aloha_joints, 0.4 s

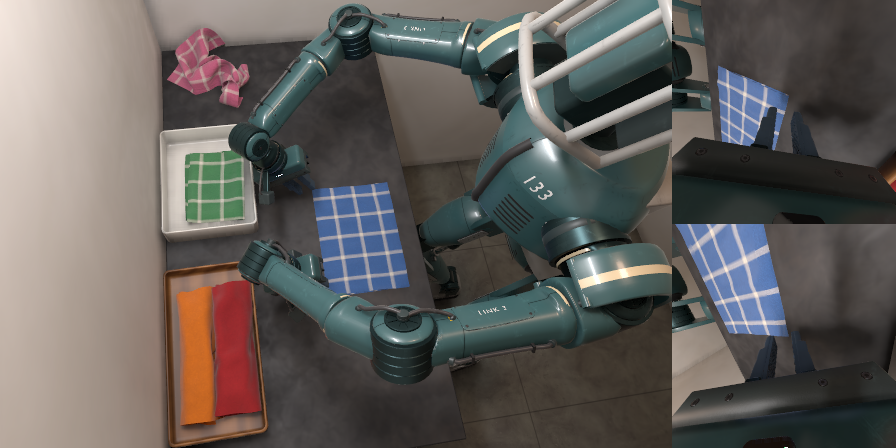R joints 76 32 -91 75 103 -98 -46, 435 -179 47, -50 4 -87, 87 0 -50, 22. L joints 94 7 -126 64 -45 80 132, 439 51 49, -50 -3 -87, 87 -1 -50, 22. Torso joints 325. Camera 511 372 1063, -12 -40 -91, -99 15 6
[1.643, 0.118, -2.200, 1.125, -0.782, 1.397, 2.308, 0.20, 1.318, 0.560, -1.592, 1.307, 1.795, -1.717, -0.804, 0.20, 0.325]

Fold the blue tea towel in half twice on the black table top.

[1.726, 0.149, -2.205, 1.250, -0.837, 1.306, 2.356, 0.20, 1.348, 0.634, -1.571, 1.459, 1.749, -1.659, -0.710, 0.20, 0.325]
